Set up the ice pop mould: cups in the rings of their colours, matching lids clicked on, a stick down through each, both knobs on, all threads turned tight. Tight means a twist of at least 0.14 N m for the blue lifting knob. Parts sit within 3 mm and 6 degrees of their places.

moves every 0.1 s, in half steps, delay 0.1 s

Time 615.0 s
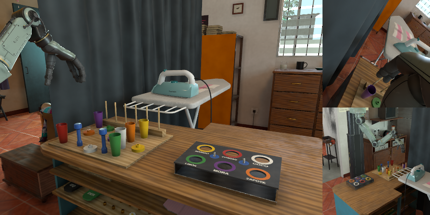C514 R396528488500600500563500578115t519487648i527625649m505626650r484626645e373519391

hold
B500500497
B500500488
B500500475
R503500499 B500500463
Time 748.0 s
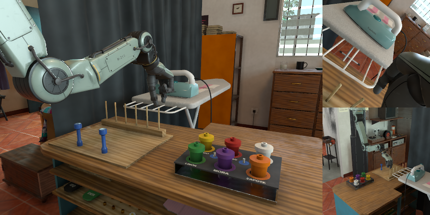C514 R498548473505600504555494583019t520529649i520582650m508552589r486548579e434515375

R498516506503498503500i500501500r500500501
R503512499m500500502
R503504499500500500500m500500501
hold
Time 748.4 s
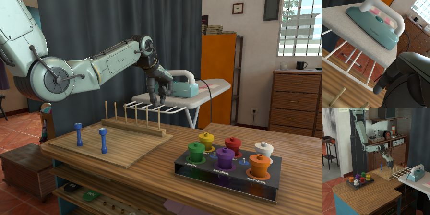C514 R497550475504600506554493584017t520531649i520582650m508552590r486548580e434515375

hold
R500506500t500502500i500499500
R500516500t500506500i500495500
R500526500
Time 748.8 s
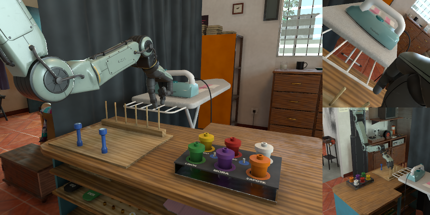C514 R497551475504600505555493584016t520532649i520581650m508553590r486548580e434515375

R500530500t500505500i500495500
R500526500t500504500i501495500
R500518500t500504500i501495500
R500508500t500504500i501495500
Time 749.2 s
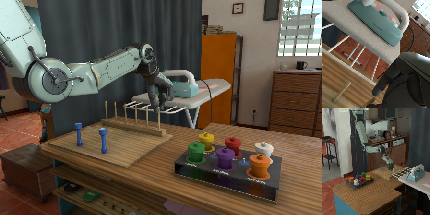C514 R497557475504600505555494584006t520538649i521575650m508553590r486548580e433515375

Rt499505500i500495500
Rt499505500i500495500
Rt499505500i500495500
Rt500505500i500495500
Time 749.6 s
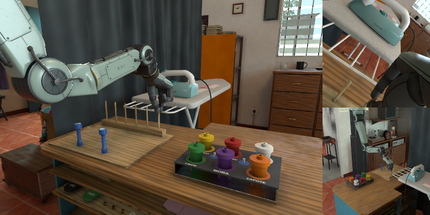C514 R497558475504600505555493584000t519544649i522569650m508553590r486548580e433516375

Rt500501500i500498500
Rt501504498i501495498m500500499r500500499
Rt501508497i501492497m500500496r500500496
R500500500t501510497i501491497
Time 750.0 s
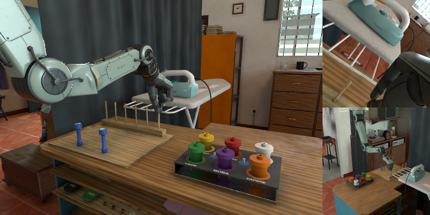C514 R497558475504600505555493584000t519545649i522567650m508553589r486548579e433516375

R500488500t501508498i501493498m500500496r500500496
R500474500t501506498i501494498m500500496r500500497
R500458500i501495498m500500496r500500497
R501446498500502500500t501505498m500500496r500501497
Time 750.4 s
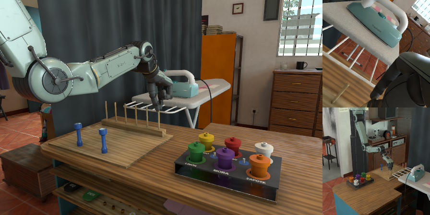C514 R497554475504600506555493584000t519545649i522567650m508553583r486549574e433515375

R501434496500506500500m500500496r500501497
R506428489500508500500t501504499i501496499
R521440469500510500500m500500499r500501499
R539460445499512502500
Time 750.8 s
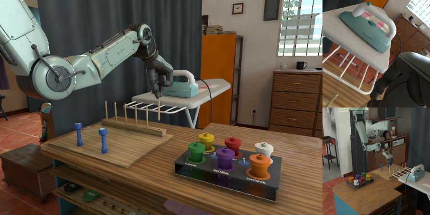C514 R498539473505600506558492581000t519545648i522567650m508553579r486550571e435514377

R555476421499512502500m500500501
R564480405500514500500
R569482396498514499500
R571482392498514499500m500500501r500500501
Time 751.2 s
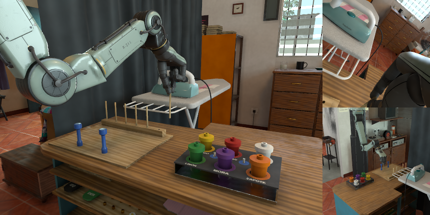C514 R510534455505600506566493574000t519545648i522567650m508553580r486550571e437516371

R570482394500516500500
R571482392498516499500
R571482392498514499500
R572482393497514501500
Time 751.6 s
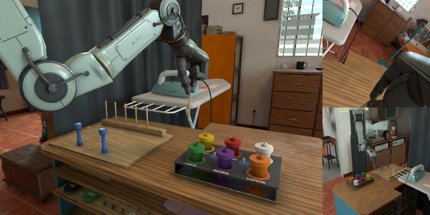C514 R526530431505600505574493567000t519545648i522567650m508553581r486550572e441517363

R572482395497516501500
R570482394498516499500
R570480394499516497500
R570480394498516499500
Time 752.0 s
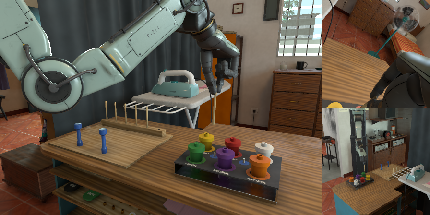C514 R542526407506600504582493558000t519545648i522567650m508553581r486550572e448515357

R569482398500514500500
R565486403500514500500
R554494417498512499500
R542508436498512499500
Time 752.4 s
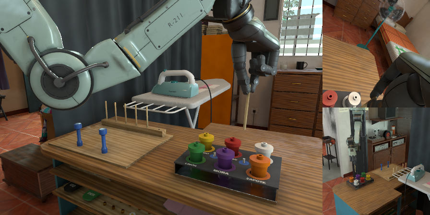C514 R556522385505600504587493548000t519545648i522567650m508553581r486550572e456512350

R524536464498512499500
R511558487499510497500
R503554497499506497500
R498536499
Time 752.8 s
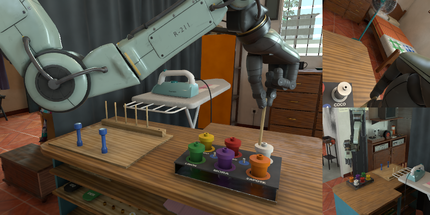C514 R561531378506600503591493542000t519545648i522567650m508553581r486550572e457512347

R497518501
hold
hold
hold
R504504499
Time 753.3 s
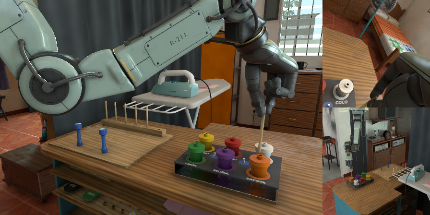C514 R561534378507600503591493541000t519545648i522567650m508553581r486550572e454514347

R508506501
R506508500
R502508501
R500508500
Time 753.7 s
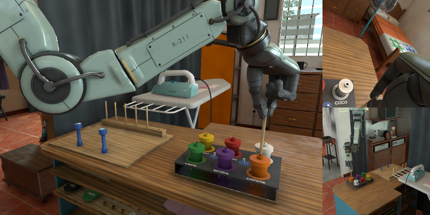C514 R562536378506600503591493541000t519545648i522567650m508553581r486550572e455513347

R498510499
hold
hold
hold
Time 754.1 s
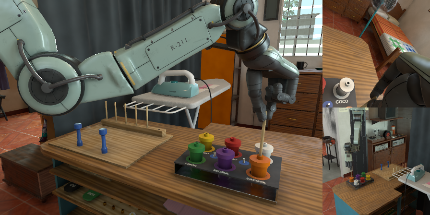C514 R562537378507600503591493541000t519545648i522567650m508553581r486550572e454514347

R500510500
R499522502
R497534501
R498542499501500498500
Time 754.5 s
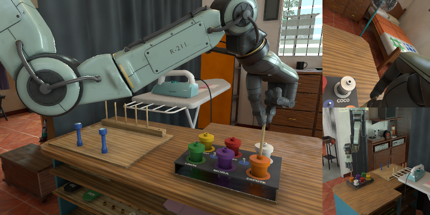C514 R562541378506600503591493541000t519545648i522567650m508553581r486550572e453514347

R498554499
R498558499
R498550499
R500536500
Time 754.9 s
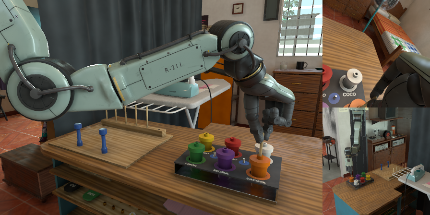C514 R562552378507600503591493541000t519545648i522567650m508553581r486550572e450516346

R500522500
R498514499
R500506500
Rt502503499
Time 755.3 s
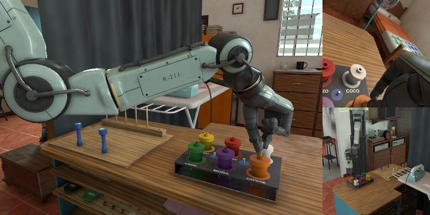C514 R562557378507600503591492541000t519545648i522567650m508553581r486550572e449517346

hold
hold
Rt500502499i500498499
R498498499t499500500i500501500
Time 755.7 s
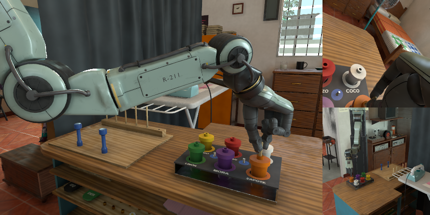C514 R562557378507600503591492541000t521545648i522567650m508553581r486550572e449517346

hold
R500496500t500499500i500501500
R500484500t500499500i500501500
R499472502t500498500i500502500
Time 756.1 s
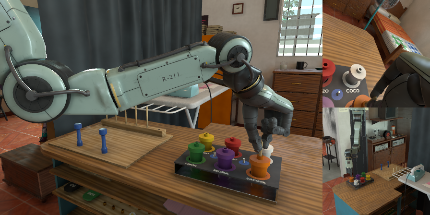C514 R562556378507600503591492541000t520544649i522568650m508553581r486550572e448517346

R496470505t500495500i499505500
R491474514t500492500i499508500m500499504r500499504
R477482532500496500500t500490500i498511500m500500506r500499506
R459494554499494502500t500492500m500500506r500499506
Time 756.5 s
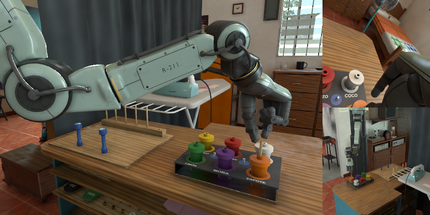C514 R560550380507600503591492542007t520537649i522574650m508552583r486550574e449516346

R444498576499494502500t500495500m500500503r500499504
R429496595500492500500i499502500m500500503
R422498603500492500500
R421498607500492500500
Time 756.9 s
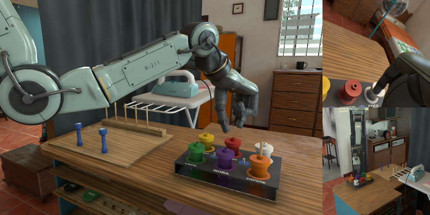C514 R547549398507600503588493547017t519531649i520581650m508552588r486548579e442519350

R421498607502490501500
R422496605502490501500
R422498605501490503500
R421496607501490503500
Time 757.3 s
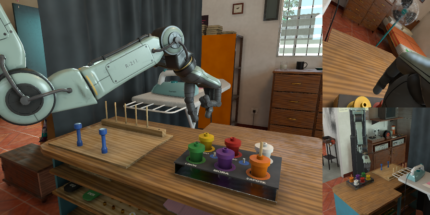C514 R529549422507600503585492552017t519531649i520582650m508552589r486548579e434521355

R421496607500490500500
R421496607500492500500
R422498605501492503500
R422498605501490503500
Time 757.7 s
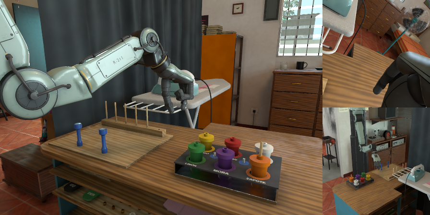C514 R511548446506600503581493558017t519531649i520582650m508552589r486548579e430520362

R422498605502490501500
R424496606502490501500
R428496599502492501500
R434496588502492501500
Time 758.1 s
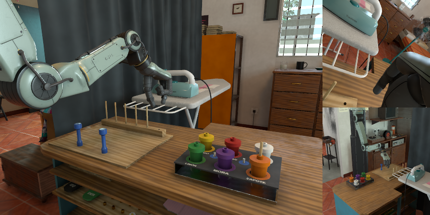C514 R494548469506600504577493563017t519531649i520582650m508552589r486548579e428518372

R449498567
R466502546502496501500
R484512522
R496518507499498502500
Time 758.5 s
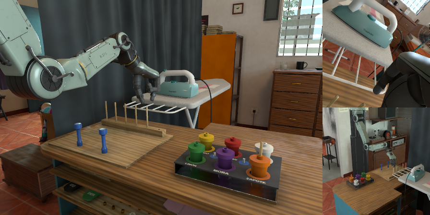C514 R484548482506600505575493566017t519531649i520582650m508552589r486548579e427515380

R500514500
hold
hold
hold
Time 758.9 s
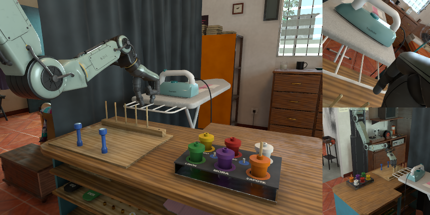C514 R484550482505600504574494567017t519531649i520582650m508552589r486548579e427515380

R500506500t500504500i501496500
R500514500t500505500i501494500
R500524500t500505500i501494500
R500530500t500504500i500494500
R501526498t500503500i500494500
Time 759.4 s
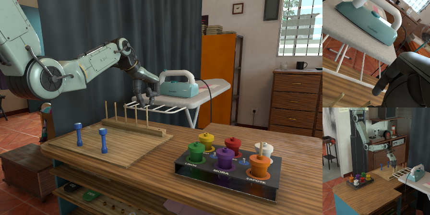C514 R484553483505600504574494567010t520535649i521577650m508552589r486548579e427515380

R499518497t500504500i501494500
R498510499t500504500i501494500
Rt500504500i501494500
R500500500t500504500i501494500
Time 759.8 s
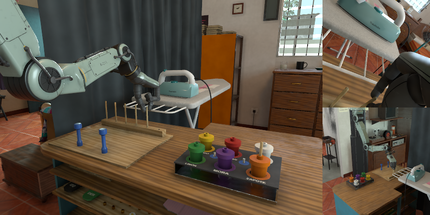C514 R484558482505600504574494567002t520540649i522569651m508552589r486548579e426515379

Rt500504500i501494500
Rt499502500i500497500
Rt500503499i500495498
Rt501507498i501492497m500500497r500501497
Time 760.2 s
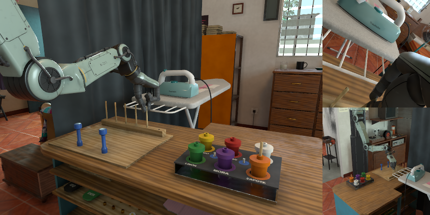C514 R484558482505600504574494567000t520542649i522565651m508552589r486548579e426515379

Rt502511497i502489496m500500496r500500496
R500498500t501509497i501491497
R500488500m500500496r500500497
R500474500t501507498i501492498m500500496r500500497
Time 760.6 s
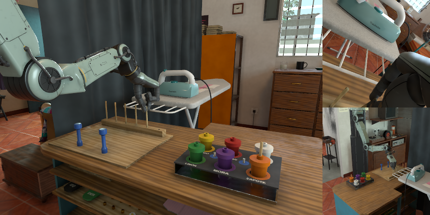C514 R484558482505600504574494567000t519543649i522564650m508553586r486548576e426515379

R500458500t501506499i501493498m500500496r500500497
R503448499m500500496r500501497
R509448492t501506498i501495498r500501497
R518454485500502500500m500501498r500501498
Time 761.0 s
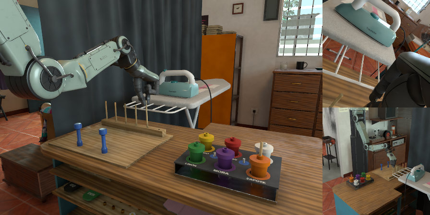C514 R484549482505600504574493567000t519541649i522562650m508553581r486549572e427515380

R536468467500504500500t502508498i500498499
R555482446500504500500m500500501r500501501
R573486429500504500500t502508498
R586484416500506500500
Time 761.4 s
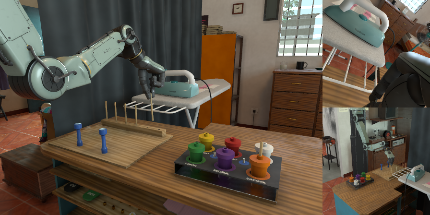C514 R492542475505600505576493565000t519540649i523561650m508553579r486550570e430515378

R592484412500506500500i500499500
R592484412500506500500
R592482412498506499500
R592482412498508499500m500500501
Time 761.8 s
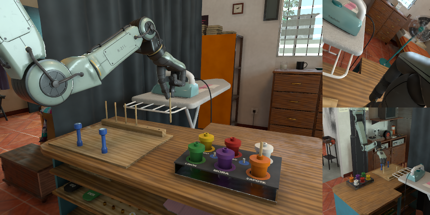C514 R511538456505600505578493562000t519541649i522563651m508553580r486551571e435516371

R593482413500508500500
R593482413500506500500
R592482410498506499500
R592482410498506499500
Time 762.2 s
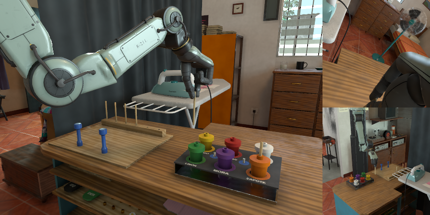C514 R532534437505600505581493558000t520542649i522564651m508553581r486551571e444515366

R592482412498506499500
R592482412501506498500
R589482413501506498500
R587484414498506499500
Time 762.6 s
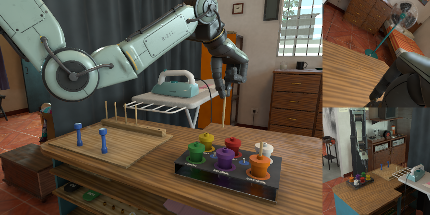C514 R552530417505600504584493554000t520542649i522564651m508553581r486551571e455511361

R577484426498506499500
R561490440501506498500
R542508461501504498500
R524526478498504499500
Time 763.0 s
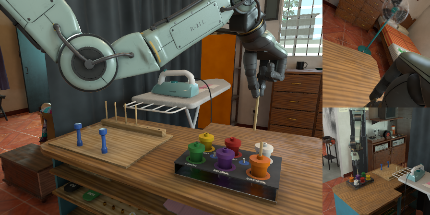C514 R569527400505600504586493551000t520542649i522564651m508553581r486551571e466505356

R509532490
R503528499
R500518500501500498500
hold
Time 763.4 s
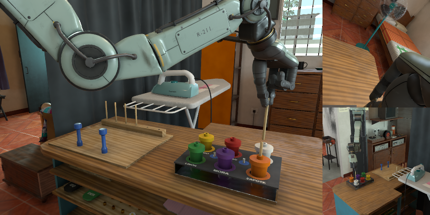C514 R573534397505600503587494549000t520542649i522564651m508553581r486551571e467505355

hold
hold
R503500505
R506502506
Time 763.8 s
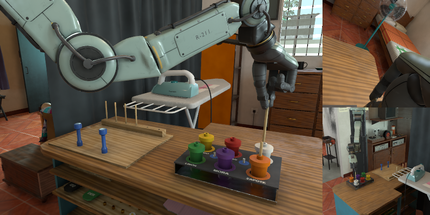C514 R573534397506600504587493549000t520542649i522564651m508553581r486551571e466505355

R506502506
R506502506
R505504504
R502508501
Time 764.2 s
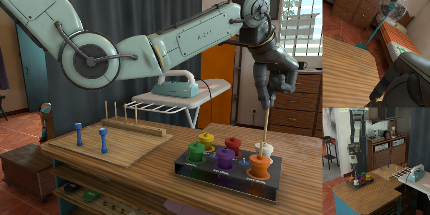C514 R574535399506600503587493549000t520542649i522564651m508553581r486551571e467505356

R498510499
R498510499
R500506500
hold
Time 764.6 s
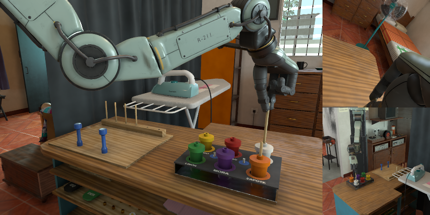C514 R574537399506600503587493549000t520542649i522564651m508553581r486551571e467505356

hold
R499510497
R499520497
R499534497503500499500
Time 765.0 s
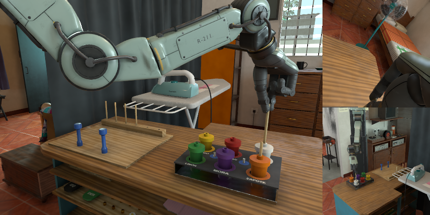C514 R574538399506600503587493549000t520542649i522564651m508553581r486551571e467505355

R497544497
R497554497503500499500
R498558499
R498550499
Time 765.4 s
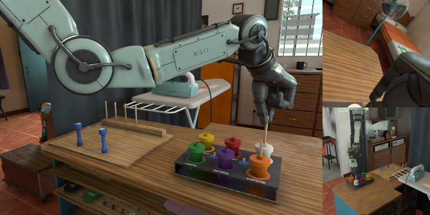C514 R574547398507600505587492549000t520542649i522564651m508553581r486551571e464507354

R498536499
R500522500
R500514500
hold
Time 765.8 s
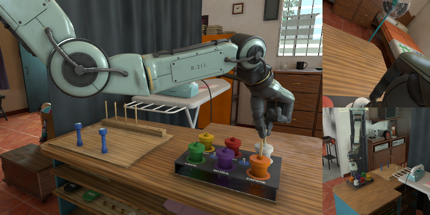C514 R574556398507600505587492549000t520542649i522564651m508553581r486551571e463508354

R499502502
hold
R500500500
Rt501504499i500497499
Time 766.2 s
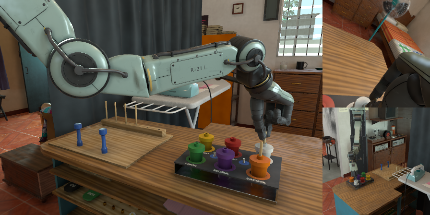C514 R574557398507600505587491549000t520542649i522564651m508553581r486551571e463508354

R500498500t500501500i500499500
Rt500499500i500501500
R500498500
R500494500t500499500i500501500
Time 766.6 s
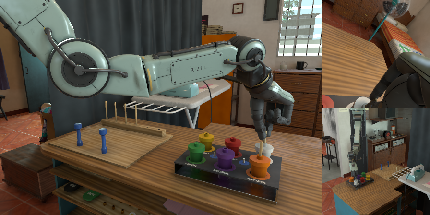C514 R574557398507600505587491549000t519541649i522565651m508553581r486551571e463508354

R500484500t500499500i500501500
R500472500t500497500i499503500
R497458501t500494500i499508500m500500503r500499502
R491448508500498500500t500491500i498512500m500499505r500498505
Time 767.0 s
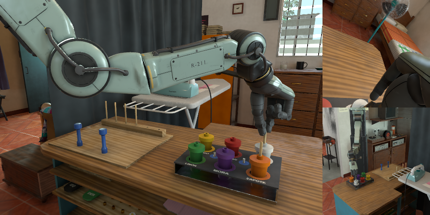C514 R573552398507600505587491549002t519539649i522567651m508553581r486551571e463508354

R474464523499496502500t500490500i498514500m500500503r500499506
R453484542499494502500t500492500i499510499m500500503r500499505
R432496562500494500500t500496500m500500503r500500503
R416498578500494500500t501500500m500500503r500500502
